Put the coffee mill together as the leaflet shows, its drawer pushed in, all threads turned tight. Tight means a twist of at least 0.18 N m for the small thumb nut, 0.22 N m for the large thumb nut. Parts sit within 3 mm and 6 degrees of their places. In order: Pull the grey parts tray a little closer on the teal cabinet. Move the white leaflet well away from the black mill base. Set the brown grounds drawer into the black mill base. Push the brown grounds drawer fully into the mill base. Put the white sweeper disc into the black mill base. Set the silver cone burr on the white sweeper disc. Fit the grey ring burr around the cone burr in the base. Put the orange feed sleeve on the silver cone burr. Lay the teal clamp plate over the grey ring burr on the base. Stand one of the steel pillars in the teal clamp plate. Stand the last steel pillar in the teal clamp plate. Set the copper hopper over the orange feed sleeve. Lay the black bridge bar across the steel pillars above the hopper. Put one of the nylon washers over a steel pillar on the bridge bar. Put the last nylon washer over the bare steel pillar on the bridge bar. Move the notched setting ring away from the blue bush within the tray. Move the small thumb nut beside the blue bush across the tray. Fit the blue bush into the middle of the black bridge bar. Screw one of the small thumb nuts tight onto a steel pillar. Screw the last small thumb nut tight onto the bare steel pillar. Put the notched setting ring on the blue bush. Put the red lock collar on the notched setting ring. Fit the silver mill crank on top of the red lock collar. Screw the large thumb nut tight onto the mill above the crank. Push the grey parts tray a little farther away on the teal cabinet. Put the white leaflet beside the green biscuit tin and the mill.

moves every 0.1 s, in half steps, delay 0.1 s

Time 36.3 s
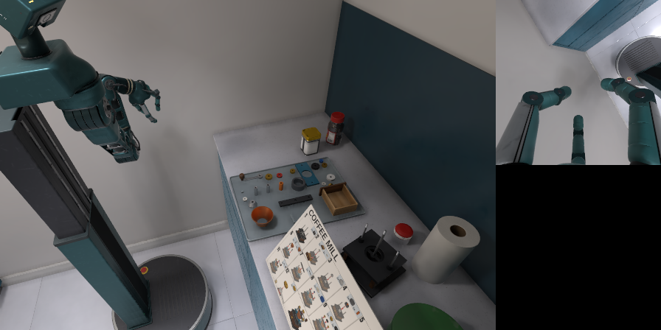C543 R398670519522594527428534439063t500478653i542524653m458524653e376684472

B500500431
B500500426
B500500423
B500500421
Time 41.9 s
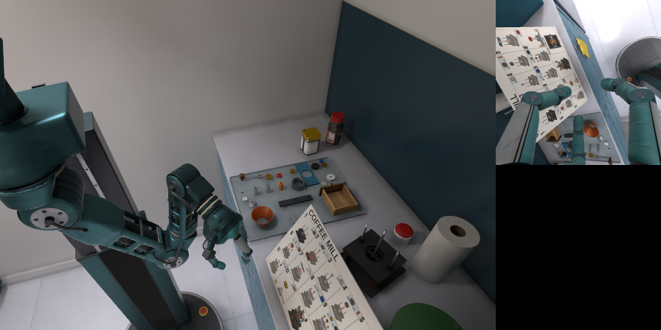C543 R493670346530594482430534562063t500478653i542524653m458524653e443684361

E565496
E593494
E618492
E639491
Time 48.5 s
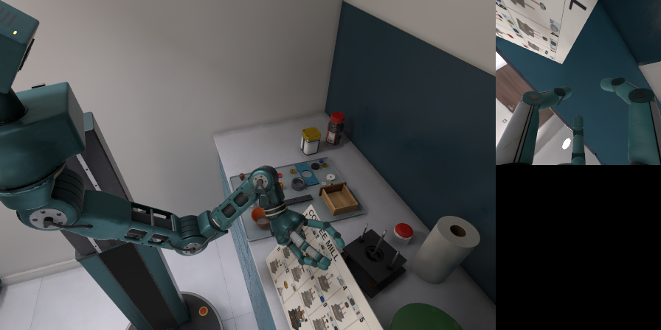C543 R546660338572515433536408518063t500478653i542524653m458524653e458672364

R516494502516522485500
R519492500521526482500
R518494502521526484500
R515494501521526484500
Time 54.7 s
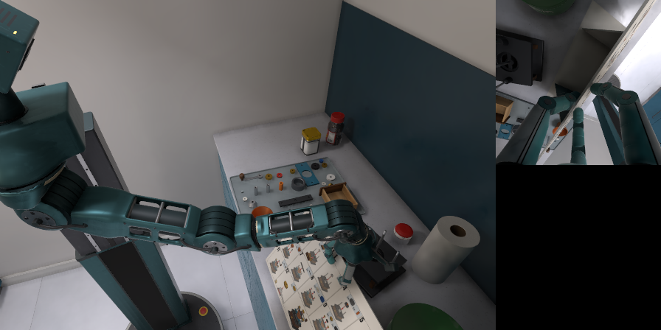C543 R561684345493600498404493473028t500496651i527516654m472516655e483637343

R498502499
R492498497500500500500
R485494495
R473490492499500502500
R464486489
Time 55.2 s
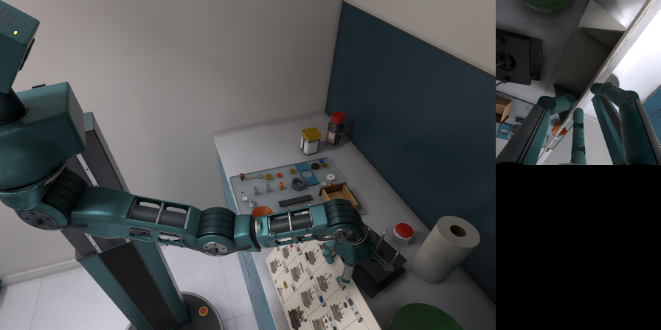C543 R559683344492600498404492473028t500497651i527516654m472516654e482639343

R454482486499500504500
R448480486498500506500
R444482484498500506500
R442482484498500506500
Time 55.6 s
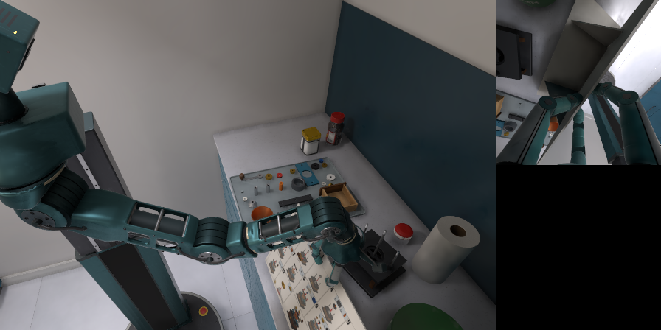C543 R550679341489599497404489474026t500500649i527516654m472516654e479647342

R447476483500500506500
R455464484
R475448487499500504500
R494436487
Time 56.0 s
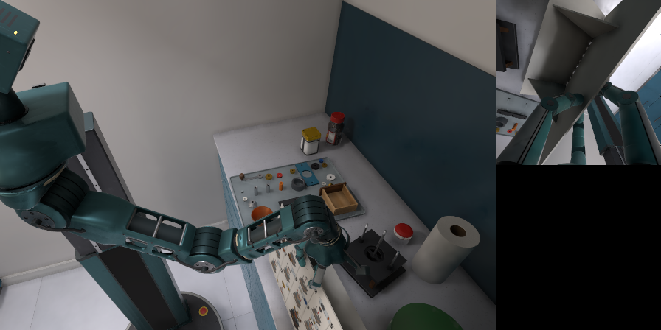C543 R539674338486599496405485474026t500501649i527516654m472516654e476652340

R504434482
R507440475
R508442471
R507446469
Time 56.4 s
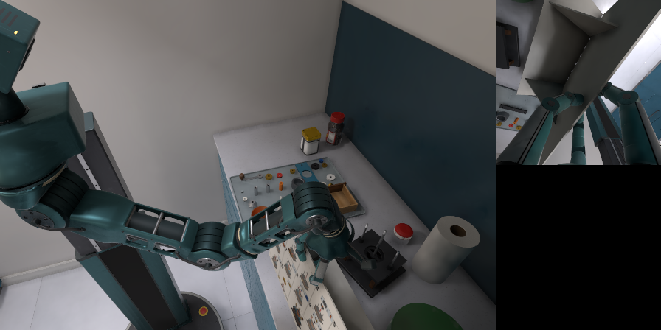C543 R539661334484599495405484474026t500501649i527515654m472516654e480643338

R507454469
R506464472
R505472480
R503480486501500498500
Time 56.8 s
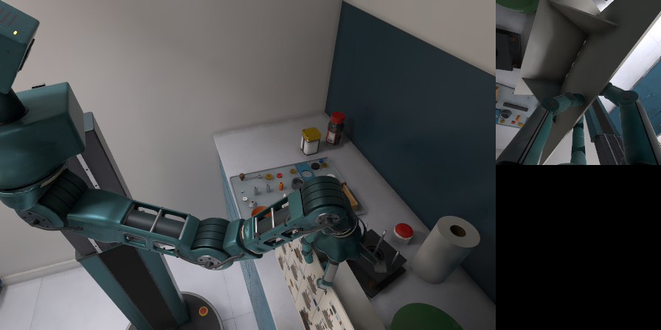C543 R540652327484599496405484474027t500502648i527515654m472516654e483634333

R501490492
hold
hold
R499496502
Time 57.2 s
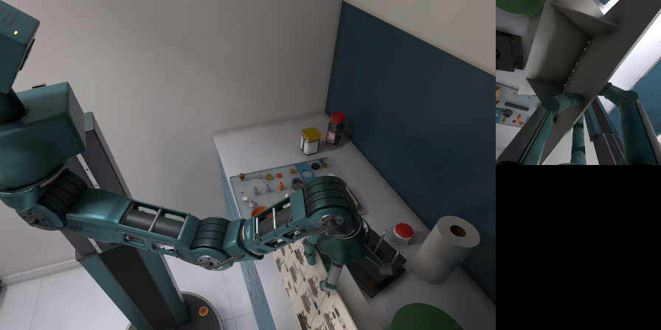C543 R541649325485599496405484474026t500501648i527515654m472516654e483632332

hold
B496500506
B488500518
B480499531
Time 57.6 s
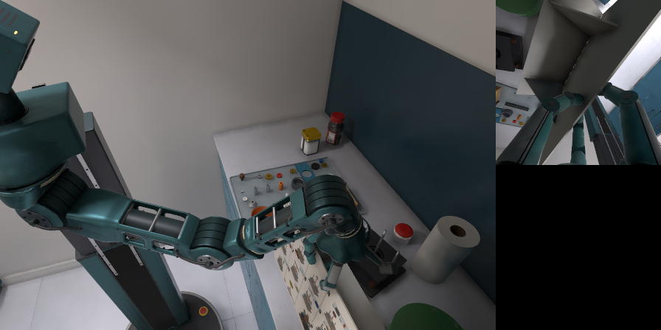C543 R541649326485599496405484473026t500501648i527515654m472516654e483632333

B473499543
R496496516 B466498552
R497496512 B460498560
B456497567
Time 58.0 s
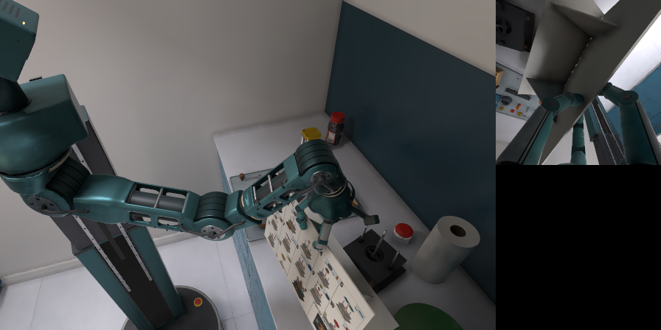C543 R540649355485599494409484462026t500502649i527515654m472516654e481632354

B453497572
R496496500 B451497575
B450497575
B451497575
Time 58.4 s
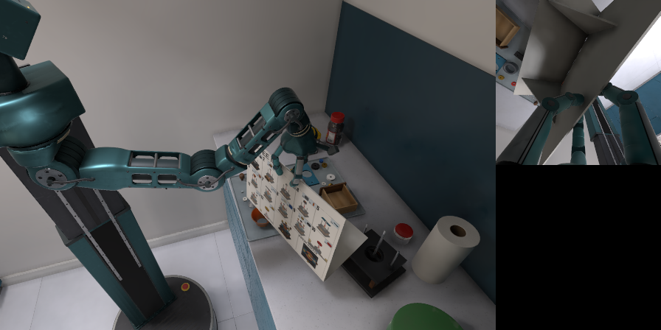C543 R528649405487599491419484443027t500502648i527515654m472516654e471632391

B453497571
B457497565
B463498557
B469498547
